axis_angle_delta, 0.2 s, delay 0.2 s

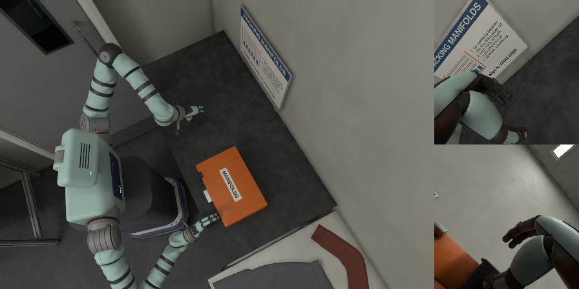R 471 -250 138, 95 23 -20, 20 5 98, 56, tips 13 5 104, 18 73 106, 3 73 105. L 494 189 221, 13 5 -99, -92 -36 -14, 44, tips 12 -11 104, 18 -68 105, 3 -68 105. Base. Camera 542 -350 1319, 1 34 -94, 97 -23 -7

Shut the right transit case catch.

right position: 0.8 0.2 0.3; gripper: 5.5; thumb: 0.0 0.1 0.0; index: 0.0 0.0 0.0; middle: 0.0 0.0 0.0
left position: 0.0 0.0 0.0; gripper: 4.4; thumb: 0.0 0.0 0.0; index: 0.0 0.0 0.0; middle: 0.0 0.0 0.0
base: 0.0 0.0 0.0
